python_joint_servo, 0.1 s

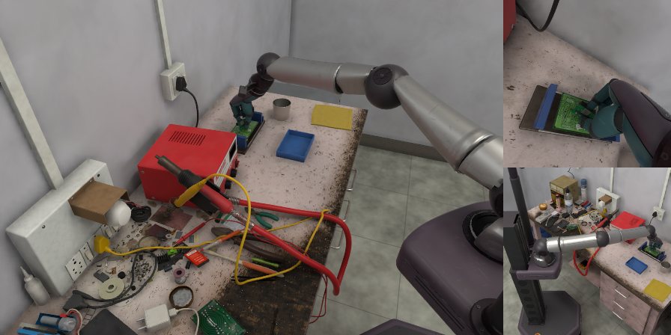R joints -4 83 51 25 -47 51 -9, 795 213 48, -11 -7 -99, 86 50 -13, 0, tips 16 39 124, 16 53 125, 6 44 65, -10 42 57, -21 41 52. Torso joints 627. Camera -163 603 721, 71 -31 -64, -40 -91 -1
arm.servo_j([-0.062, 1.448, 0.884, 0.442, -0.819, 0.894, -0.158])
arm.gripper.move(0.000)
arm.move_thumb(0.016, 0.039, 0.124)
arm.move_index(0.016, 0.053, 0.125)
arm.move_middle(0.006, 0.044, 0.065)
arm.move_ring(-0.010, 0.042, 0.057)
arm.move_little(-0.021, 0.041, 0.052)
torso.move(0.627)

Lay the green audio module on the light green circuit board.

arm.move_thumb(0.016, 0.035, 0.124)
arm.move_index(0.015, 0.057, 0.125)
